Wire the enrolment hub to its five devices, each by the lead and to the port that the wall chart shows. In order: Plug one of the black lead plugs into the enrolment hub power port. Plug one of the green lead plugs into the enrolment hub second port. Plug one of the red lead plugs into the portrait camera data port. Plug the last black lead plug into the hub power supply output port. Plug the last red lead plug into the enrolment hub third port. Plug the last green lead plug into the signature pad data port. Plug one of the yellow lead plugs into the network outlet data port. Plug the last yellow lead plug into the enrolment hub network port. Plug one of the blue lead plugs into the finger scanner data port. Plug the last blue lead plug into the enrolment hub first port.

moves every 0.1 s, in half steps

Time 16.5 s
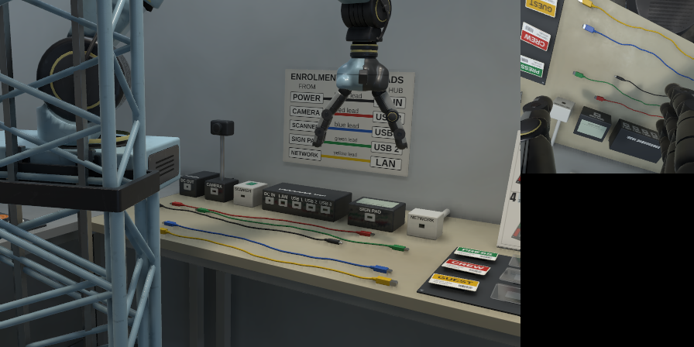C510 R557533565500600501402500519152t500408676i530590678m500590678r470590678e493393500

hold
Ri500503499r500503499
Ri500513494r500513494
Ri500520490r500520490
Ri500528482r500528482
Ri500522485r500522485
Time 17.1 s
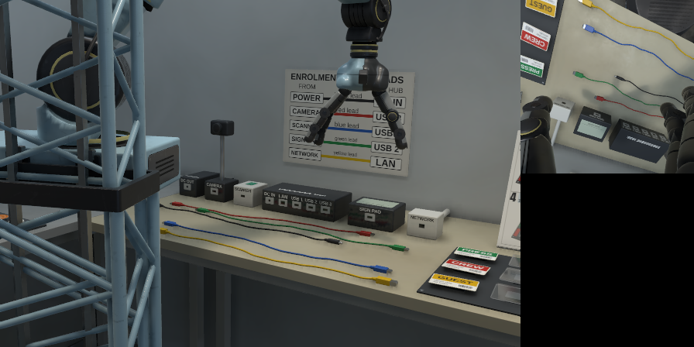C510 R557533565500600501402500519152t500408676i530609669m500590678r470609669e493393500

Ri500515489r500515489
Ri500508494r500508494
hold
hold
R497504501500502500500t500504500m500497500
R492508503500504500500t500507500m500493500
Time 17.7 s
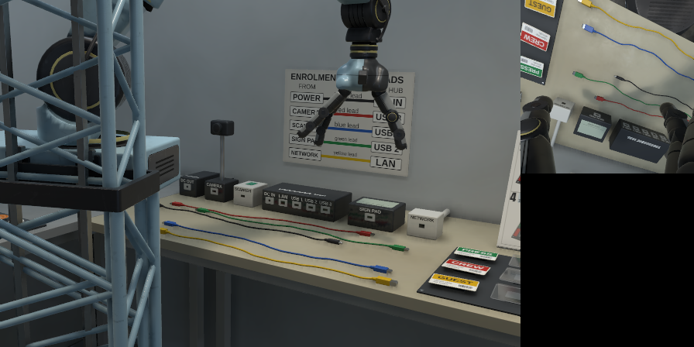C510 R557533566500600501402500520152t500409676i530624658m500588678r470624658e493393500

R489512504500506500500t500510500m500490500
R489514506502506501500t500511500m500489500
R489514506502506501500t500510499m500490499
R489514506500506500500t500508499m500490499
R487514505500506500500t500506499m500490499
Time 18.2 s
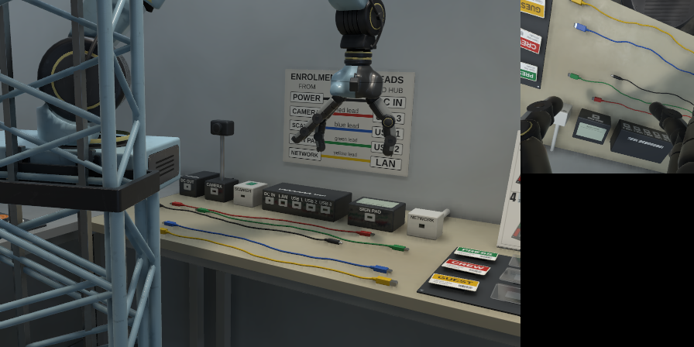C510 R554537567500600501403500525124t500424676i530623658m500571678r470623658e493393502

R487514505503506499500t500506500m500489500
R489514504503506499500t500507500m500489500
R489512504500506500500t500508500m500488500
R489514506500504500500t500508500m500488500
R489514506502504501500t500509500m500488500
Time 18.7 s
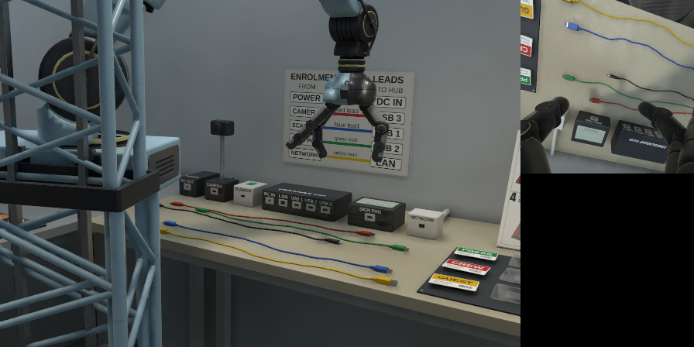C510 R551541569500600502405500530098t500433676i530623658m500555678r470623658e493394504

R489514504502506501500t500509500m500488498
R489514504500506500500t500509500m500488492
R489514504500506500500t500509500m500488487
R491514505t500509500m500489485
R491514505502504501500t500509500m500490490
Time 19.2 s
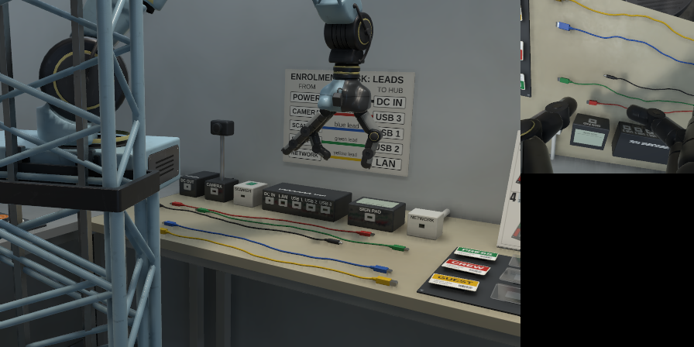C510 R549545570500600503406499534067t500445676i530623658m500535663r470623658e494394505

R489516504502506501500t500510497m500490495
R489516504501506498500t500511491m500490498
R491514505501504498500t500512487m500494499
R489514504500504500500t500511484m500496499
R490516502500506500500t500510489
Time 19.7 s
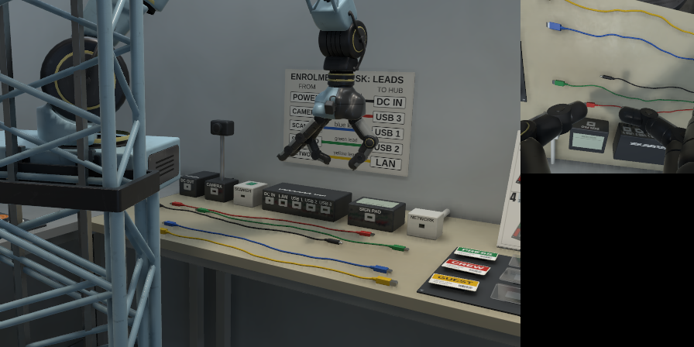C510 R546549571500600503408499539039t500463662i530623658m500525660r470623658e495395507

R491516505t500509494
R491516505502504501500t500507498m500499500
R492516503502506501500t500506500
R492516503t500505500
R491514505501504498500
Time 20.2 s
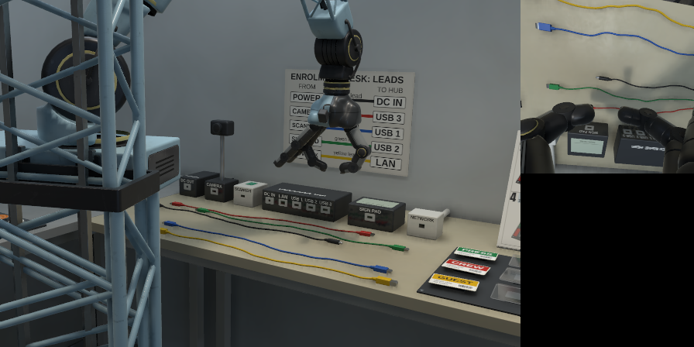C510 R544553572500600504410499543029t500472657i530623658m500524660r470623658e496397510

R489514504500504500500t500502500
R490516502500504500500
R492516503500504500500
R491516505502506501500
R491516505
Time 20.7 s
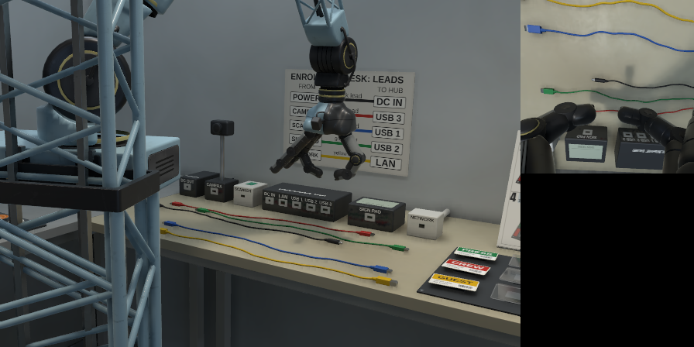C510 R541558573500600505412498547028t500473658i530623658m500524660r470623658e497398512

R492516503501504498500
R491514505501504498500
R489514504500504500500
R492516503500504500500
R495512502500504500500
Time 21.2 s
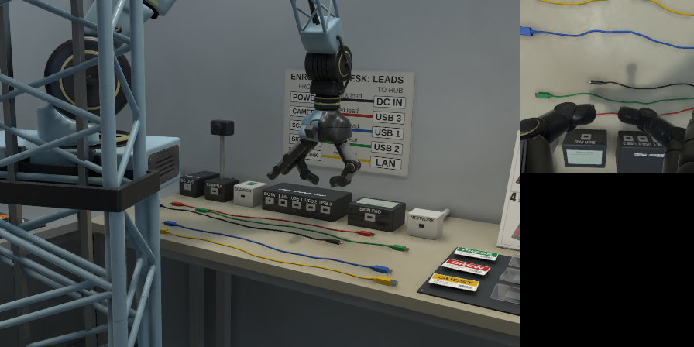C510 R539562574501600505414498550028t500473658i530623658m500524660r470623658e498399515

hold
R498500499
hold
hold
R500500500500502500500
R500502500500506500500
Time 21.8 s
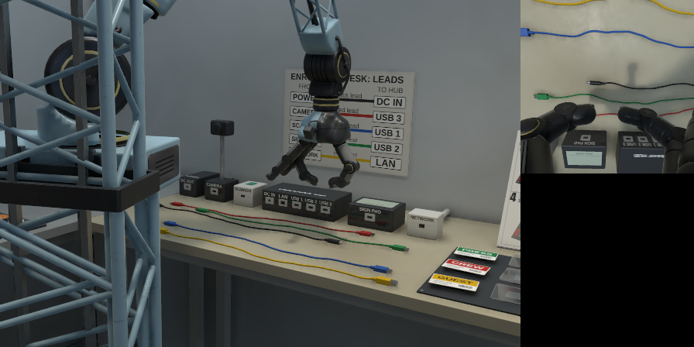C510 R539562574501600505414498551028t500473658i530623658m500524660r470623658e498399516

R502506501500514500500
R503510499500520500500
R504512500500528500500
R504516502500538500500
R506520502500546500500
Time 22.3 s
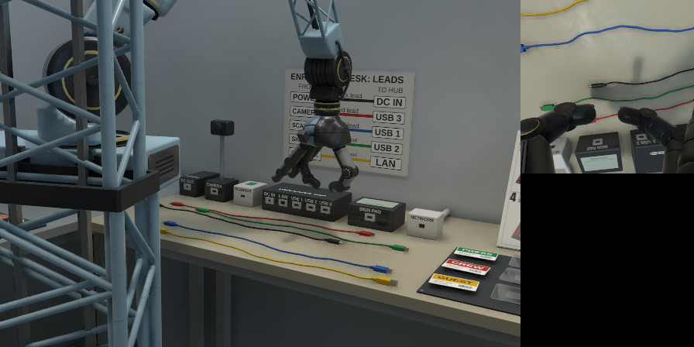C510 R540565574502600505428498569028t500473658i530623658m500524660r470623658e498400520

R506522501500550500500
R507522499501554498500
R507522499501554498500
R506522501500554500500
R506524501500554500500
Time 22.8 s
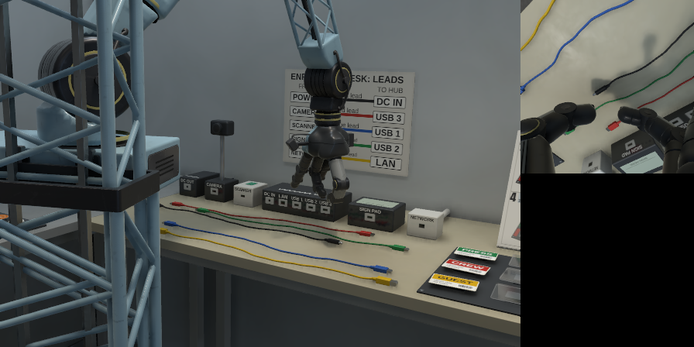C510 R542571574504600504469497595028t500473658i530623658m500524660r470623658e496403529

R506524501498554499500
R506522501498554499500
R508522501500554500500
R509522499500554500500
R506522501500552500500
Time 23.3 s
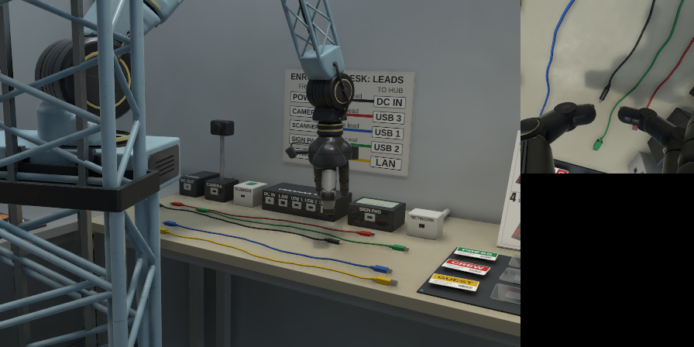C510 R544577574504600501520498598028t500473658i530623658m500524660r470623658e495408539

R504522502500548500500
R506526501501540498500
R506530501501530498500
R504532500500518500500
R502528501
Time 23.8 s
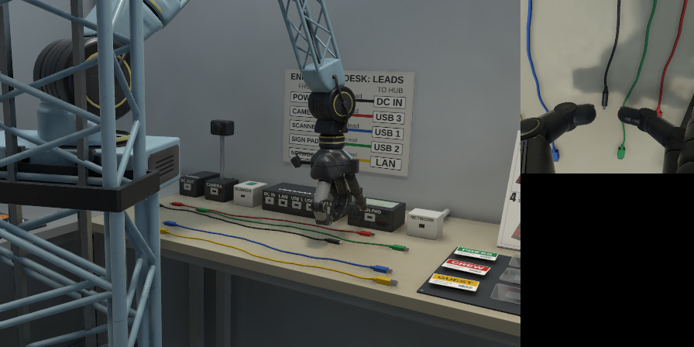C510 R545585575505600500551498586028t500473658i530623658m500524660r470623658e496413547

R500518500
hold
R500500500
hold
hold
R500502500
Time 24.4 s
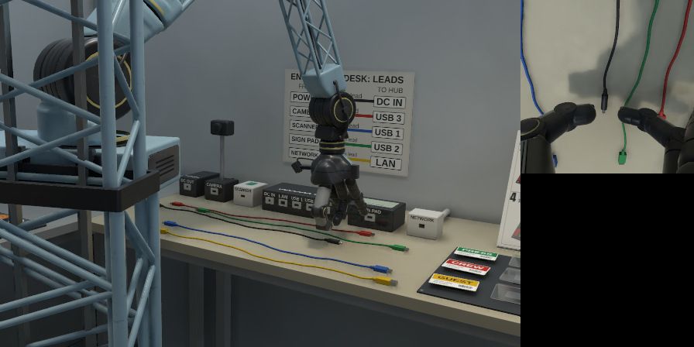C510 R545587575505600500551498586028t500473658i530623658m500524660r470623658e498415548

R498506499498502499500
R498512499
R497512501500502500500
R498512499
R500512500
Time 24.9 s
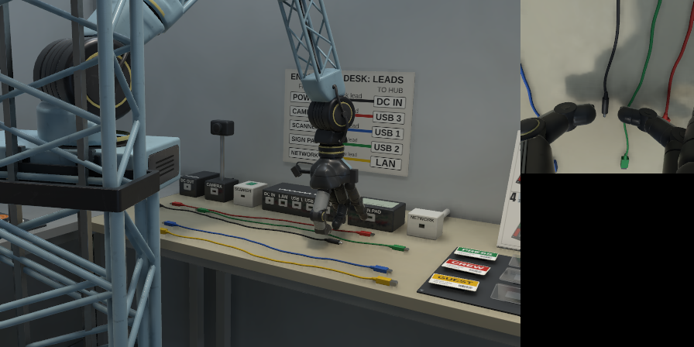C510 R545590574505600500552498585028t500473658i530623658m500524660r470623658e498416549

R497512501
R497510501500502500500
R497510501
R499512502
R500512500
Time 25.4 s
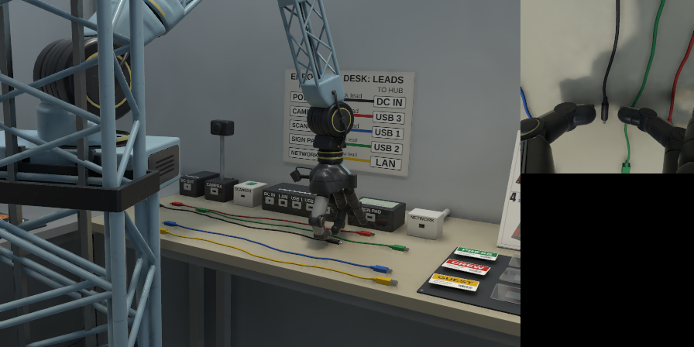C510 R545593575505600499553498585028t500473658i530623658m500524660r470623658e500419551

R500510500
R500508500
hold
R500504500
hold
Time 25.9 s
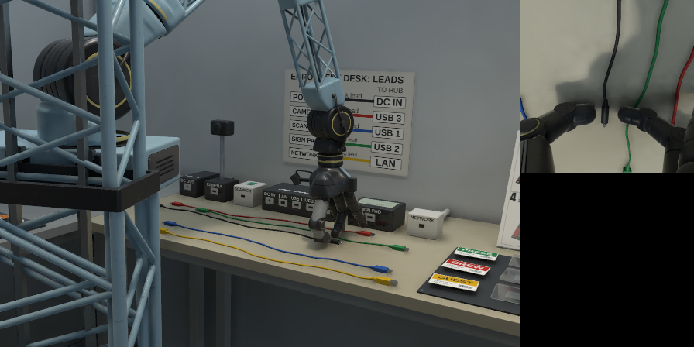C510 R545595575505600499553498585028t500473658i530623658m500524660r470623658e501420551

R500504500
hold
R500504500
hold
R500504500
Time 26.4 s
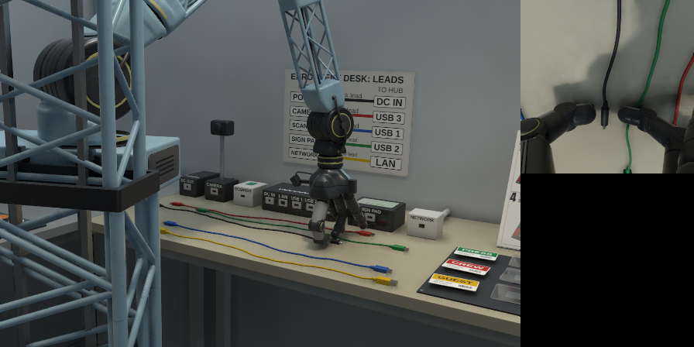C510 R545596575505600500553498585028t500473658i530623658m500524660r470623658e501421552

R500504500
hold
R500504500
R498504499
R498504499
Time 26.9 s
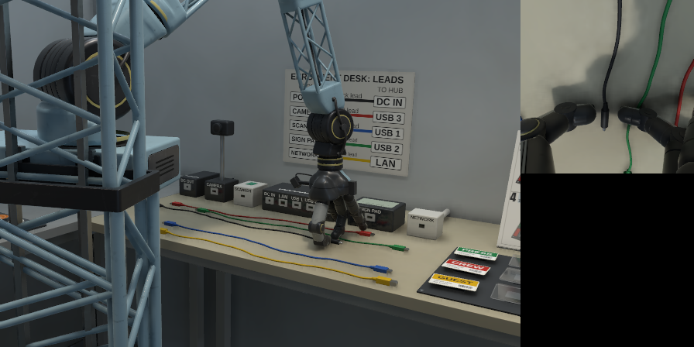C510 R545597575505600500553498585027t500473657i530623658m500524660r470623658e502422552

R500500500
Rt500500501
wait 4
R500498500
R501496498
R501498498
R501502498
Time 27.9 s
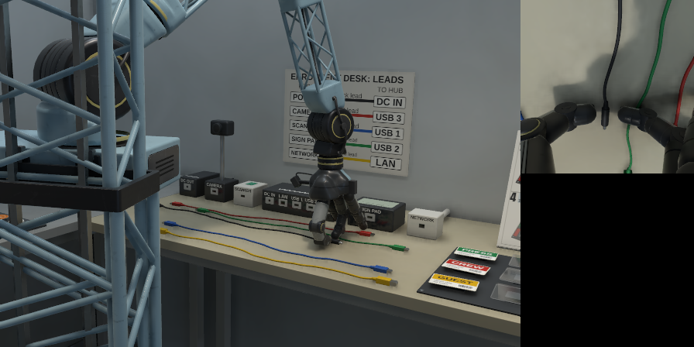C510 R545596575505600500553498585027t500473658i530623658m500524660r470623658e502421552

R501506498
R501506498
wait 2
R502500501501500498500t500503500m500497500
R502496501t500504500m500495500
R500496500t500504500
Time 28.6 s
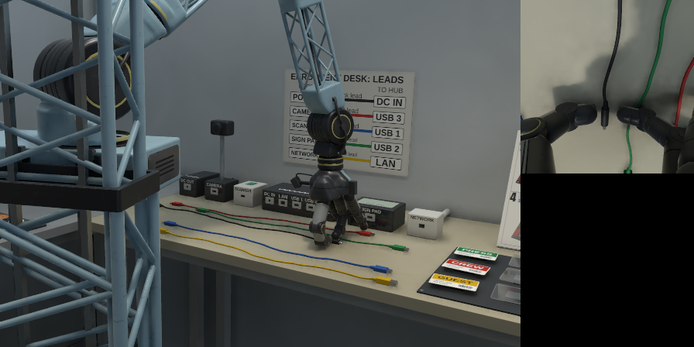C510 R545597575505600500553498585023t500475658i530623658m500522660r470623658e502421552

Rt500504500m500495500
Rm500495500
Rt500503500m500495500
Rt500503500m500495500
Rt500504500m500495500
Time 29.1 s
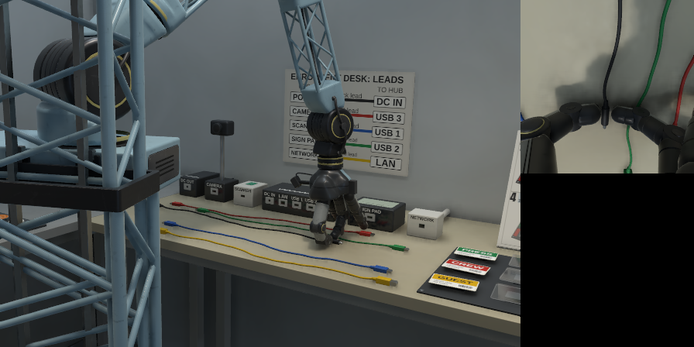C510 R545596575505600500553497585012t500480658i530623658m500515660r470623658e501421552

Rt500504500m500495500
Rt500504500m500495500
Rt500504500m500495500
Rt500502498i500501499m500496497r500501499
Rt500502498i500499500m500496497r500499500
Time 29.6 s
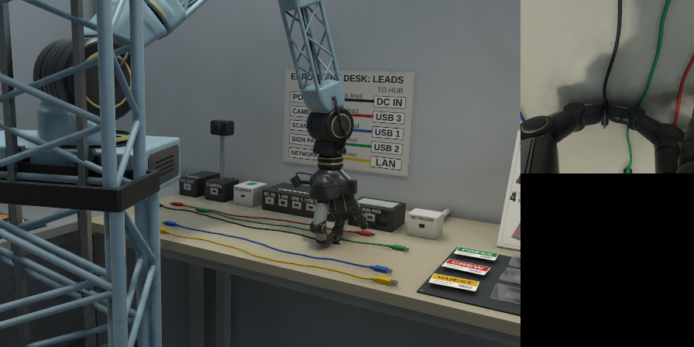C510 R545596575505600500553497585004t500483659i530623658m500510661r470623658e501421552

Rt500504498i500498501m500494497r500498501
Ri500499501r500499501
Ri500501499r500501499
Rt500504498m500494497
Ri500501499m500493496r500500499
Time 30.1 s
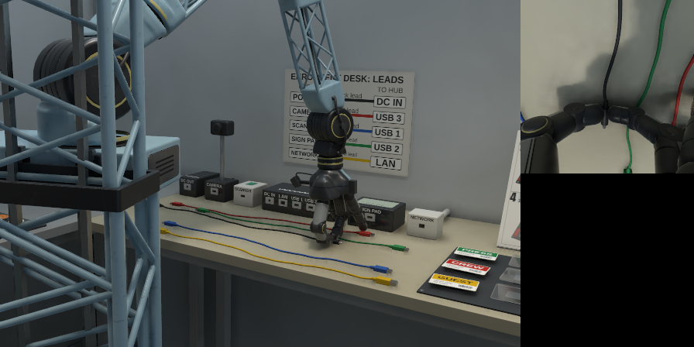C510 R545596575505600500553497585003t500484658i530620661m500510660r470620661e501421552

Rt500505498i500498502m500492496r500498502
Rt500505497i500496503m500491495r500495504
hold
Rt500506496i500499501m500490494r500499501
Ri500497502m500489494
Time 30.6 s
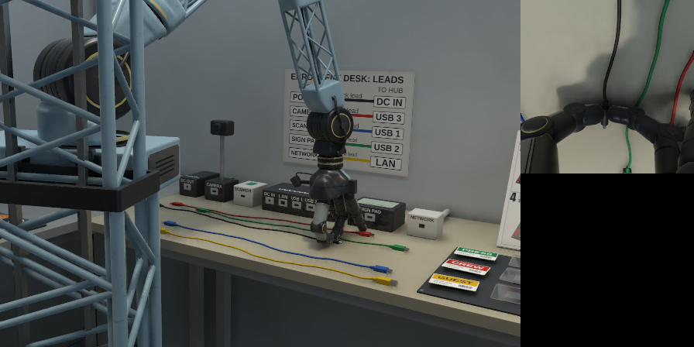C510 R545596575506600500553497585003t500484658i530617664m500510660r470616665e501421551

hold
Rt500507496i500499501m500487493r500500499
Rt500508496i500497502m500487492r500499501
hold
Rt500509495i500499501m500485491r500495503
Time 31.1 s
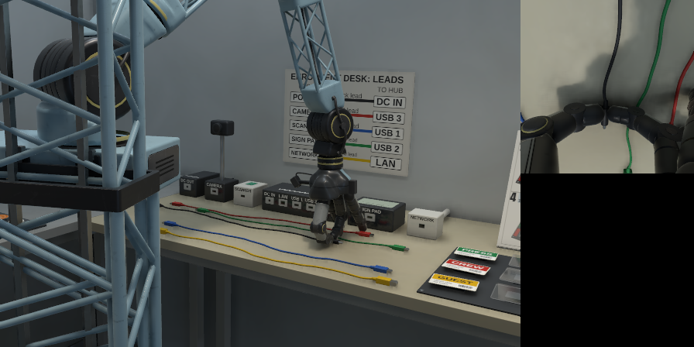C510 R545596575505600500553497585003t500484658i530615665m500510660r470617663e502421551

Ri500497502r500498501
Rt500510495m500484490
Rt500510494i500499501m500483489r500503498
Rt500511494i500497502r500504497
Ri500496503m500482488r500503498
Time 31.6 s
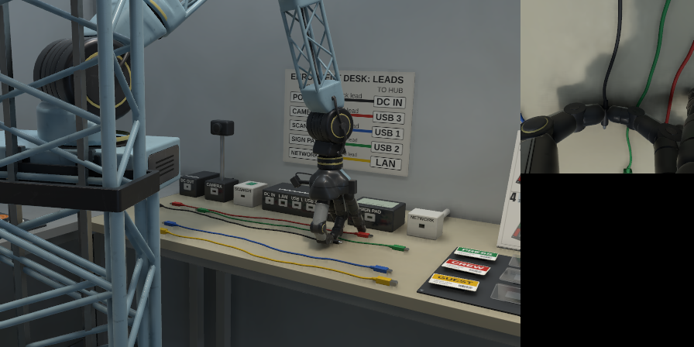C510 R545596575506600500553497585002t500484658i530615665m500510660r470612667e502421551

Ri500498501m500481488
Rt500512493i500497502m500480487r500499500
hold
Ri500494504m500479486r500499501
Rt500513492m500478485r500494504
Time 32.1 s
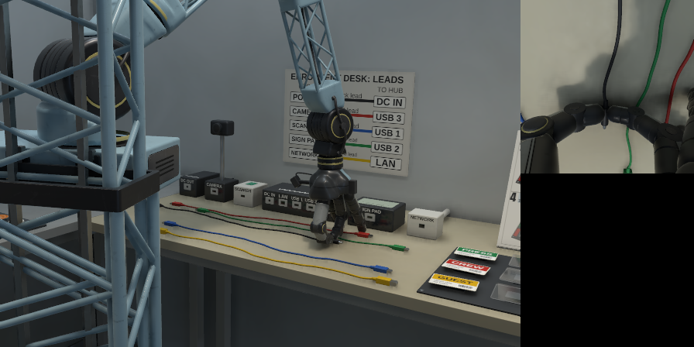C510 R545596575505600500553497585002t500484658i530614666m500510660r470613666e502421551

hold
Rt500514492i500493504m500477484r500498501
hold
Rt500515491i500504497m500476483r500503498
Ri500514489r500512491
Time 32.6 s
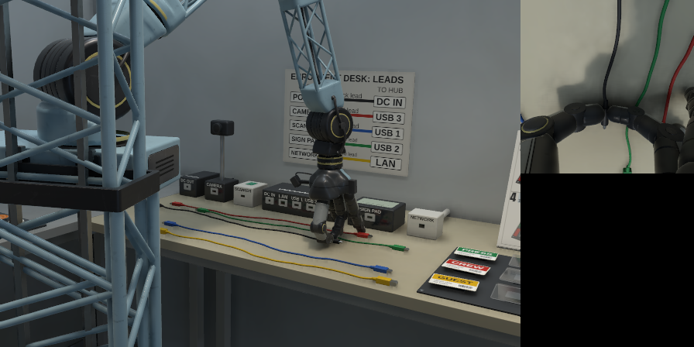C510 R545596575506600501553496585002t500484658i530611667m500510660r470608670e502420551

Ri500516487r500512491
Ri500515487r500513490
Ri500507494r500510492
Ri500502499r500503497
Ri500498502r500499501
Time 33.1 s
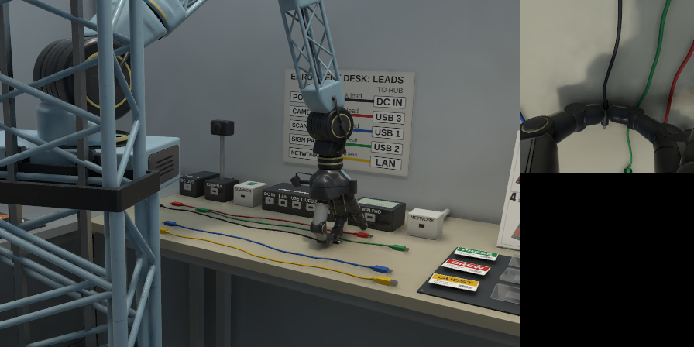C510 R545596574505600500553497585002t500484658i530628653m500510660r470620661e501421551

Rr500498502
hold
hold
R500492500
R500482500
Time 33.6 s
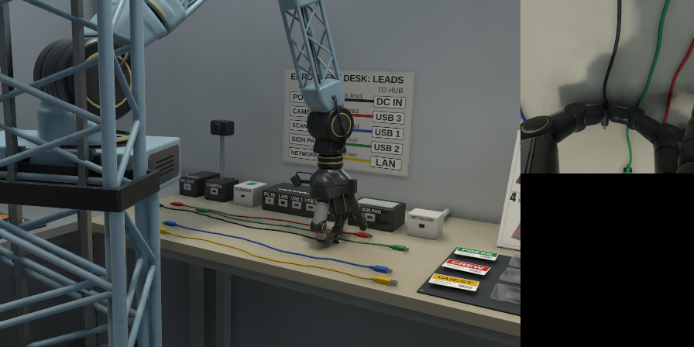C510 R545595575505600500553497585002t500485658i530623658m500510660r470619662e501421551

R500464500
R497448501500498500500
R488436512502490501500
R476436526503478499500
R460456546505462498500
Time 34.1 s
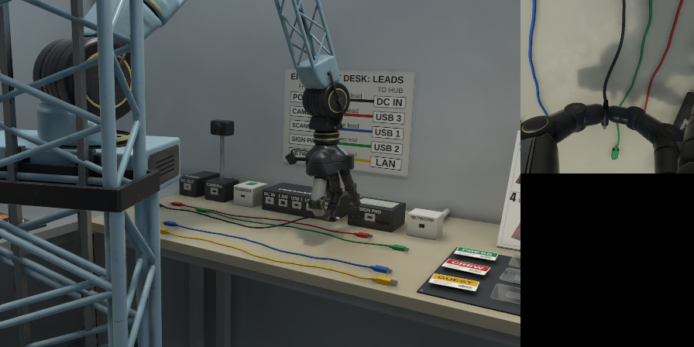C510 R543582577506600502546496589002t500485658i530623658m500510660r470619662e494411546

R446482559509450499500
R442494564510444502500
R443494567510444502500
R440496568510444502500
R440500568511444505500
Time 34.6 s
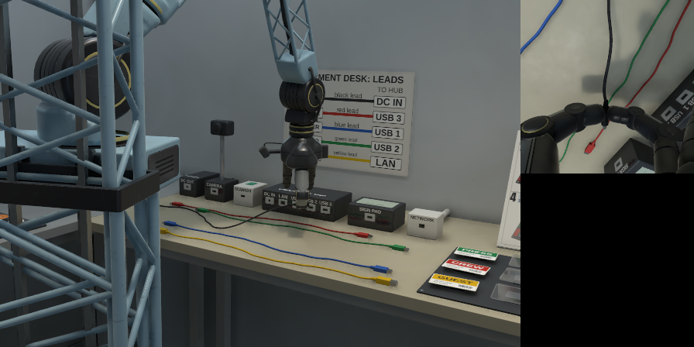C510 R527579594502599511498489599002t500485658i530623658m500510660r470619662e493408542

R443502567510444507500
R443504567510444507500
R440506568510444507500
R440508568509444508500
R444510569509444510500
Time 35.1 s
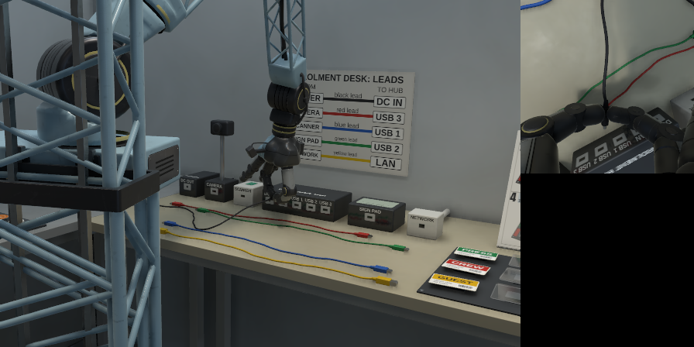C510 R509580614488598517446479581002t500485658i530623658m500510660r470619662e502414541

R445514568508444512500
R447514567506448511500
R458516562505456509500
R476526555504470506500
R498534545503484503500
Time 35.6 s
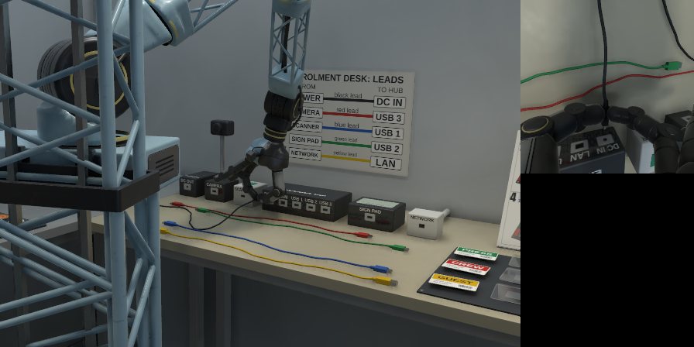C510 R499585630475596513420472554002t500485658i530623658m500510660r470619662e512428547

R510528528
R508518517
hold
hold
hold
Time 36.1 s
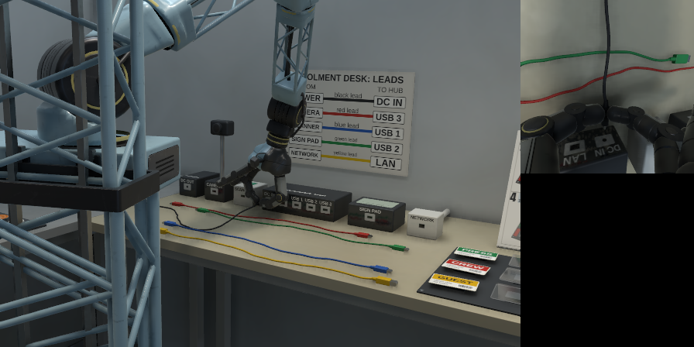C510 R500589633475596514420471553002t500485658i530623658m500510660r470619662e514433550

hold
hold
hold
R506500507502496501500
R511500516502492501500
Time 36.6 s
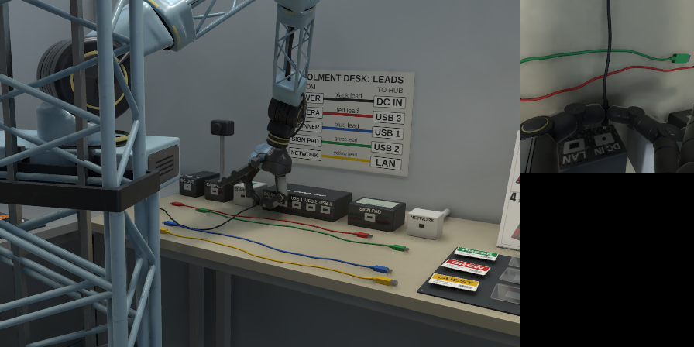C510 R501589633474596514420471552002t500485658i530623658m500510660r470619662e515433550

R512500518
R509498519
R507500514
R507502509
R506504507
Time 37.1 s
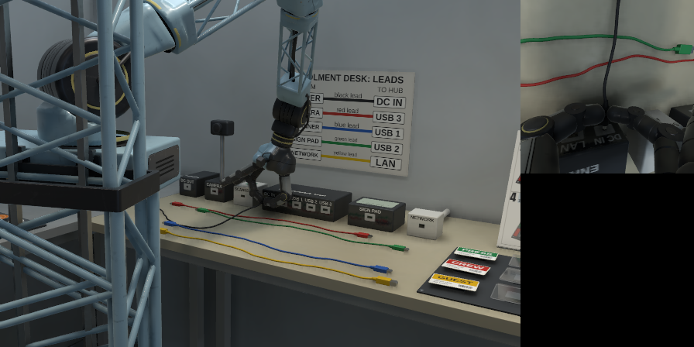C510 R503589637474596513419471550002t500485658i530623658m500510660r470619662e516436551

R503502508503500499500
R503502508
R505500509
R504500511
R506500511
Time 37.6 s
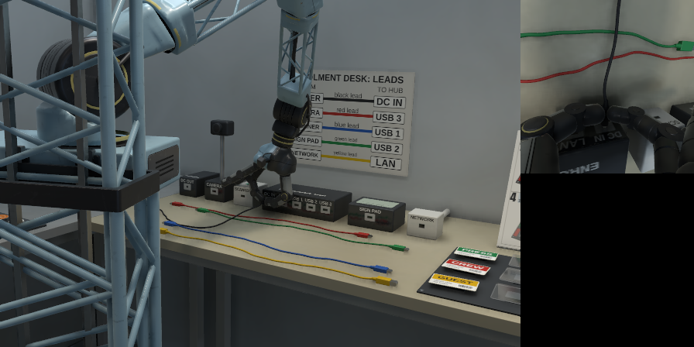C510 R504589639474596514418470550002t500485658i530623658m500510660r470619662e516437551

R508498512
R507498514
R508500517
R508500517
R507498514
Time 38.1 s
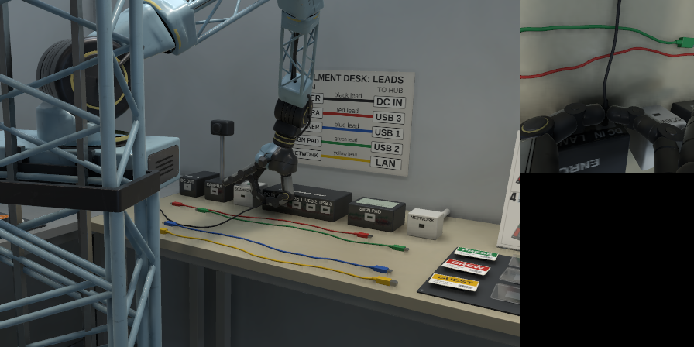C510 R505589640474596514418470550002t500485658i530624658m500510660r470619662e517438552

R508500517
hold
R508498517
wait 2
R506498511500500500500t500508496i500501499m500487492
R503498508t500500501i500501500m500499500
R500500504t500499500m500501500
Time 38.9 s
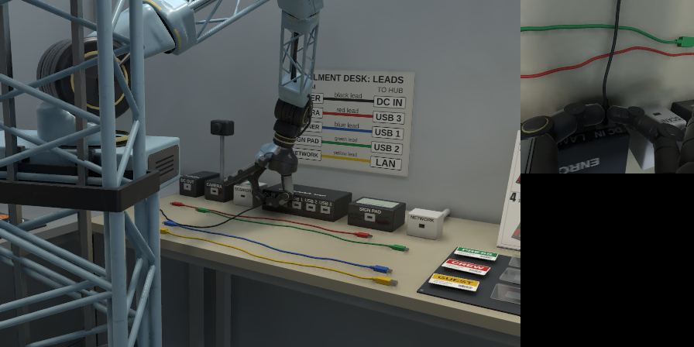C510 R505589640474596514419470550003t500484659i530623658m500510661r470619662e517438552

R497500501
R495502496t500499499
R495500496t500498500i500500501m500502500
R497500497t500495500m500506500
Rt500490501i500500501m500511500r500503498
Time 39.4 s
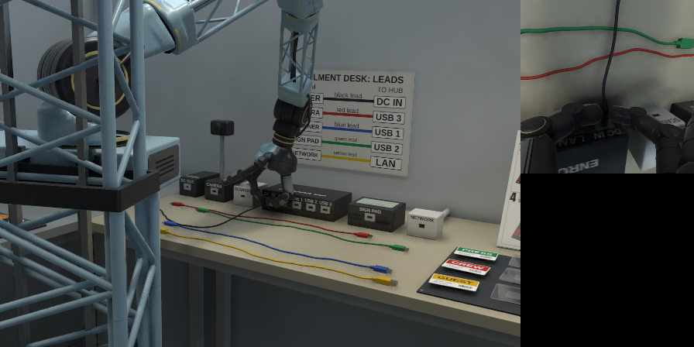C510 R504589639474596514418470550010t500481658i530622659m500514660r470620662e516437552

Rt500488500i500501499m500512500r500504497
Rt500493500r500504496
Rt500498499r500503497
hold
hold
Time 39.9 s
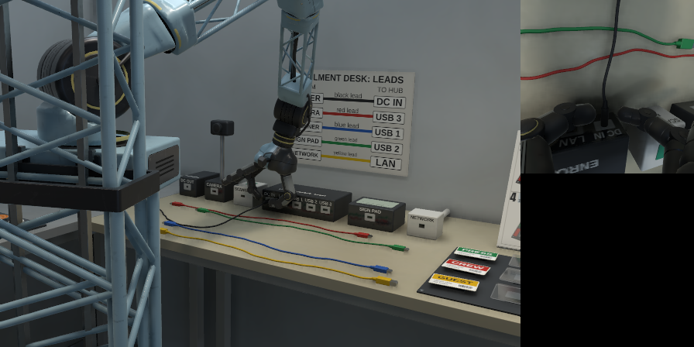C510 R504589639474596514418470550028t500473658i530624657m500524661r470624658e516437552

R498496499
R497488497
R496472494
R496458489500498500500
R500454480499488497500
